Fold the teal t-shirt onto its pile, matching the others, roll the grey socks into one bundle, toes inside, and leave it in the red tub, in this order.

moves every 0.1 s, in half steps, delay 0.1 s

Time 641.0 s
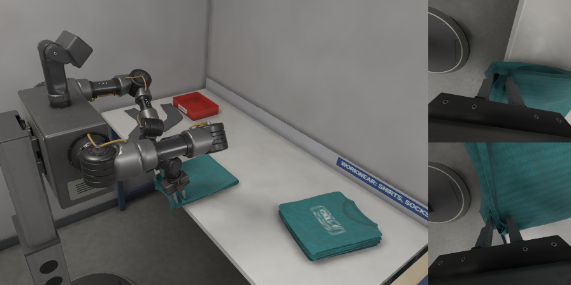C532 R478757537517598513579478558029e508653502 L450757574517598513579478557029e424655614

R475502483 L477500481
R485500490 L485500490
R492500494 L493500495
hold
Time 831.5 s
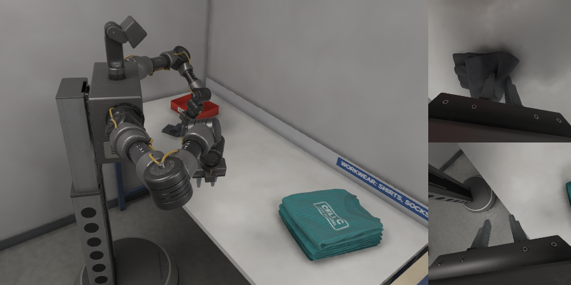C532 R505695491493594534598500519039e482631412 L471758684470592526570539440017e462652698

L495500504513500516492
L495500504509500511500
L495500504
hold
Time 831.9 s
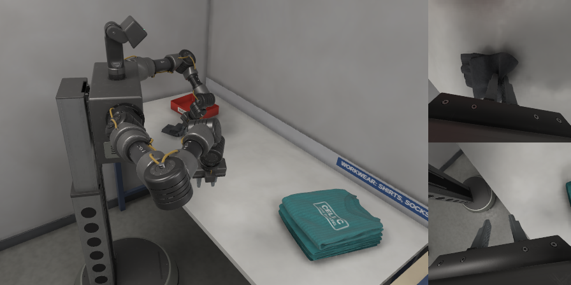C532 R505695491493594534598500519039e482631412 L470758684462586533565550443010e469654692

hold
hold
L500500500500500500495
L500500500500500500495
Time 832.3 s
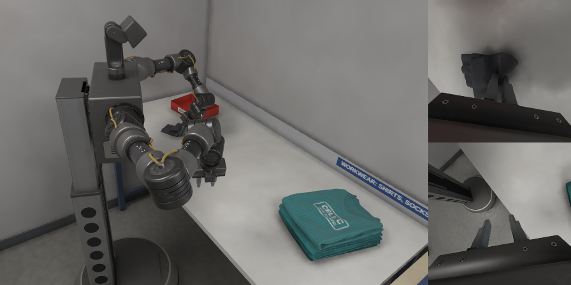C532 R505695491493594533598500519039e482631412 L470758685462586533565550443010e469654692

L499500502500500500495
hold
hold
L500502500
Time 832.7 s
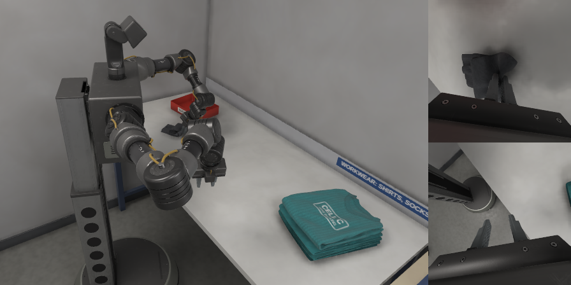C532 R505695491493594534598500519039e482631412 L470757685462586533565550443008e469654692

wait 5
L500498500498500496500
L497494500495500494500
L496488502489498488500
L495484504485498482500
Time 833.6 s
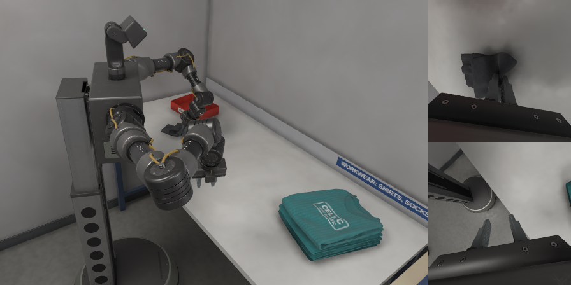C532 R505695491493594534598500519039e482631412 L470756685465588531567547442008e467653694

L492480504480498479500
L489478505480498476500
L488476504478496475500
L487478505480494473500
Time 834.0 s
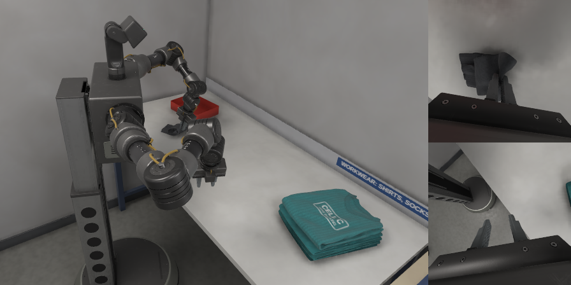C532 R505695491493594534598500519039e482631412 L468752686479596518574528438007e452648704

L484480506480492473500
Re500498500 L481480509480492473500e370506536
L480484511480492473500
L478488511481490475500
